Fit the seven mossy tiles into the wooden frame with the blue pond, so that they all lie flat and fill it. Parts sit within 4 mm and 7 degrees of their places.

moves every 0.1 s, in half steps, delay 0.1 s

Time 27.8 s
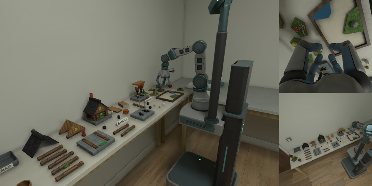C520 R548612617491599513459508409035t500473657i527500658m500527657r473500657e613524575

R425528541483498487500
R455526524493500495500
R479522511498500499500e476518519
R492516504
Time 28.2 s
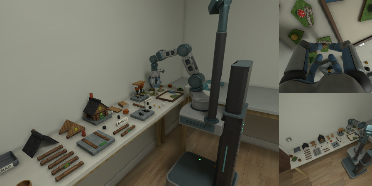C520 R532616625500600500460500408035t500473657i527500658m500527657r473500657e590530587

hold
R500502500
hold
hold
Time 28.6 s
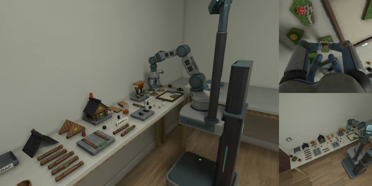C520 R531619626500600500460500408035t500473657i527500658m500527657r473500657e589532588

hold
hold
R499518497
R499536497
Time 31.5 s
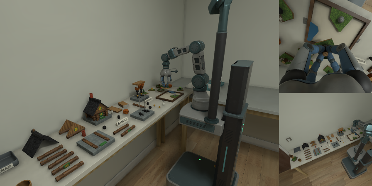C520 R561613621499600500408500461013t500484656i516500658m500516657r483500657e614524577

R596518488501562498500
R596530488501556498500
R578540490498540499500e542500484
R550546493498518499500
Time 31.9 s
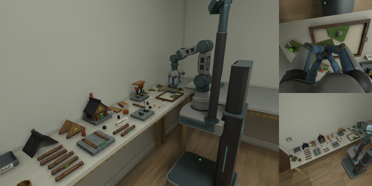C520 R581616619500600501400500505013t500484656i516500658m500516657r483500657e626523569

R525540496
R506528500
R502516501500500500500
R500508500
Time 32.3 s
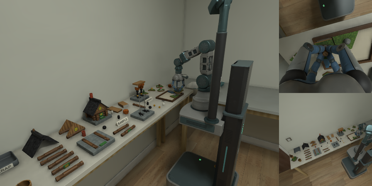C520 R588624618500600500401500513013t500484656i516500658m500516657r483500657e628524570

hold
hold
hold
hold
hold
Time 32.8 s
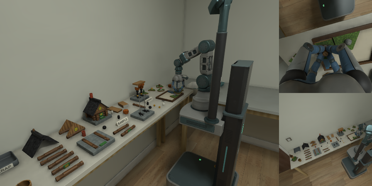C520 R588625618500600500401500513013t500484656i516500658m500516657r483500657e628524570

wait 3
R498502499
R497504497501502503500
R497508497501504503500
R501510498t500509496i481501489r519501490
R500510500
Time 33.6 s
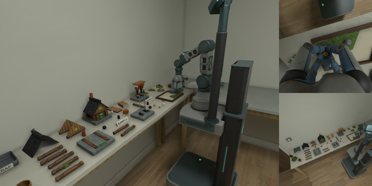C520 R587627617499600501401499515013t500484656i516500658m500516657r483500657e628524570

R500510500
R500508500
R500508500
hold
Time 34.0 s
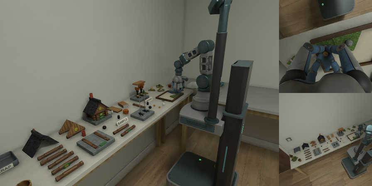C520 R587629617499600501401499515013t500483656i516500658m500516657r483500657e627524571

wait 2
Rt500505498i490500495m500490495r510500495
R500498500t500501500i499500500m500501500r499500500
Rt500498500i502500500m500502500r498500500
R500498500t500496500i504500500m500504500r496500500
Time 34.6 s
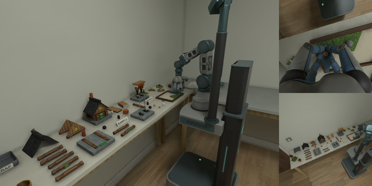C520 R587629617499600501401499515015t500483657i516500658m500517658r483500657e627524571

R500498500t500492499i509500499m500508499r493500499
Rt500492500i509500499
Rt500496501i506500500m500505500r496500500
Ri502500500
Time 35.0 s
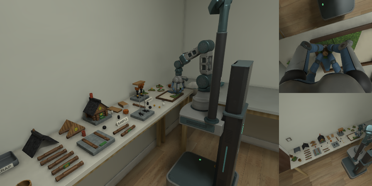C520 R587629617499600501401499515028t500476656i523500657m500523657r477500657e627524571

hold
R498488499t500498500i501500500m500502500r498500500
R497468501t500498500
R483446511r498500500
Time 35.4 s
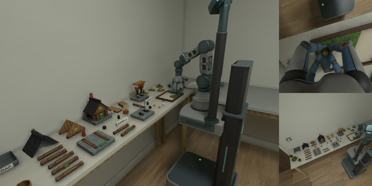C520 R587628617499600501401499515032t500475657i526500657m500525657r475500657e628524570

R461430526504498501500i501500500
R438434541515492506500
R422452550534488512500
R414472554549484518500
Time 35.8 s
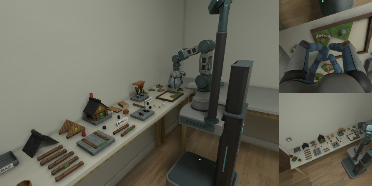C520 R580615622497600505401496513035t500473657i527500657m500527657r473500657e627524569

R414488554558482521500
R413494558549480518500
R407498562529478508500
R401504568499478496500
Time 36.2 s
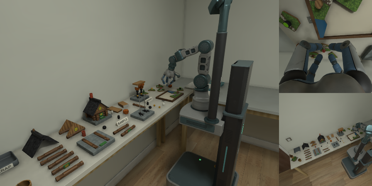C520 R562611634482591537402482496035t500473657i527500658m500527657r473500657e625524569

R400508570473478480500
R405510567457480472500
R410512565453482470500
R424516557460486475500
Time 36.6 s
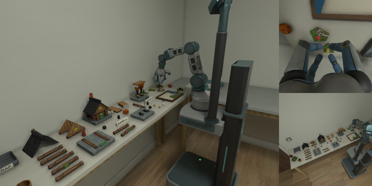C520 R542612648488597521402491483035t500473657i527500658m500527657r473500657e600528586

R439520546476490485500
R457522531489494494500
R477518517
R491516507
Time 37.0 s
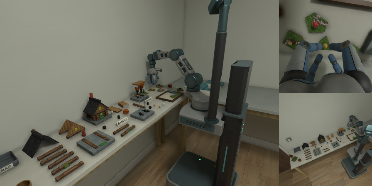C520 R529616657500600500403500476035t500473657i527500658m500527657r473500657e578541604

hold
hold
R500500500
hold
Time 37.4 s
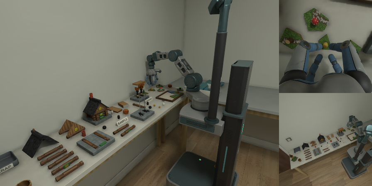C520 R528618658500600500403500476035t500473657i527500658m500527657r473500657e576542605

hold
R500518500
R500538500
R500550500e498516510
R500548500t500505500i495500500m500495500r505500500e500518511
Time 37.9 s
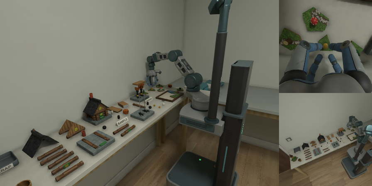C520 R528622658500600500403500476035t500473657i527500658m500527657r473500657e576543606

R500538500500500500500
R500526500t500505500i495500500
Rt500505500i495500500m500495500r505500500
Rt500505500i495500500m500495500r505500500
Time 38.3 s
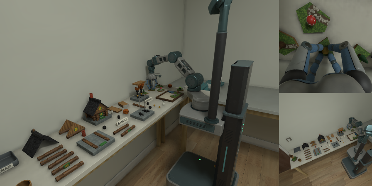C520 R528631658500600500403500476026t500478657i523500658m500523657r477500657e576546607

Rt500505500i495500500m500495500r505500500
R500500500t500505500i495500500m500495500r505500500
Rt500501500i499500500m500499500r505500500
Rt500503498i495500498m500495498r504500498
Rt500508496i488500494m500488494r511500494
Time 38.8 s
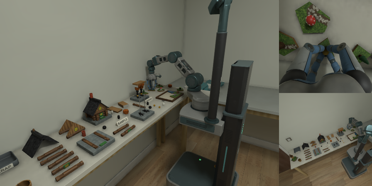C520 R528631658500600500403500476018t500482658i519500658m500519658r482500658e576546607

Rt500511494i483500491m500483491r515500491
hold
R501488498i484500491r515500492
R503466499m500484491
R509446493500514500500t500510495i484500491r515500492
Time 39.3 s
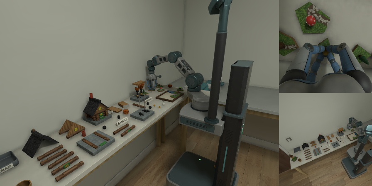C520 R528630658500600500403500476015t500484657i517500657m500517657r483500657e576546607

R520434482500540500500i483500491m500483491
R531438473500560500500r516500491
R538452467500568500500t500511495
R540470466498570499500
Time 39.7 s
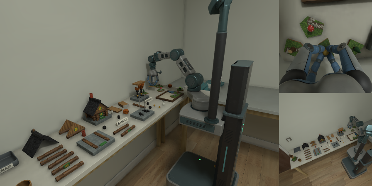C520 R532618655499600501400499500015t500484657i517500657m500517657r483500657e581539602

R540480466498570499500
R540488468498570499500
R538492467498570499500
R538496467498570499500
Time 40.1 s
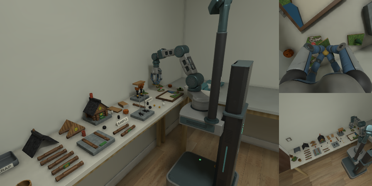C520 R540613647500600501413499549015t500484657i517500657m500517657r483500657e588532595

R538498467498572499500
R540500468500572500500e536484473
R538500465500570500500e537486473
R541504464500570500500
